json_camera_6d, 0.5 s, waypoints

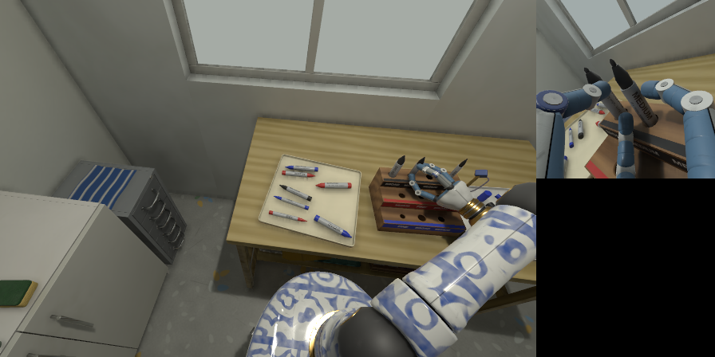R 476 -24 763, -58 -67 47, 38 29 88, 37, tips 0 -26 147, 23 14 146, -23 14 147. Base. Camera 751, 0 -61 -79
{"arm": {"position": [0.476, -0.024, 0.763], "rotation": [0.722, -0.686, -0.088, 0.385, 0.292, 0.876], "gripper": 0.037, "thumb": [0.000, -0.026, 0.147], "index": [0.023, 0.014, 0.146], "middle": [-0.023, 0.014, 0.147]}, "base": [0.000, 0.000, 0.000]}

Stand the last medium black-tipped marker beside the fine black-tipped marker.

{"arm": {"position": [0.482, -0.033, 0.718], "rotation": [0.712, -0.701, -0.049, 0.378, 0.323, 0.868], "gripper": 0.038, "thumb": [0.000, -0.026, 0.147], "index": [0.023, 0.013, 0.146], "middle": [-0.023, 0.014, 0.147]}, "base": [0.000, 0.000, 0.000]}
